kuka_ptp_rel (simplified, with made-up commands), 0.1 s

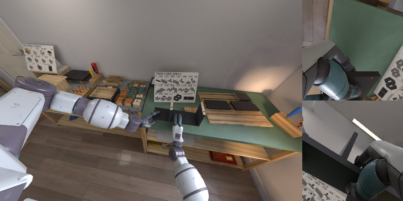R joints 3 12 -25 92 34 53 -35, 605 -103 128, 100 -4 1, -1 3 100, 9, tips 22 43 153, 31 72 154, 6 72 154. L joints 86 46 -122 116 -11 -33 -88, 613 44 116, 74 -68 0, 0 0 100, 13, tips 22 -35 155, 30 -68 153, 6 -68 154. Torso joints 553. Base. Camera 129 14 756, 70 12 -71, 17 -99 0

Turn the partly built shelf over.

R: GRIP(0.0)
L: GRIP(16.4)
L: SET_thumb({thumb_x 0.0, thumb_y 2.0, thumb_z 0.4})
L: SET_index({index_x 0.0, index_y -2.5, index_z 0.0})
L: SET_middle({middle_x 0.0, middle_y -3.0, middle_z 0.0})
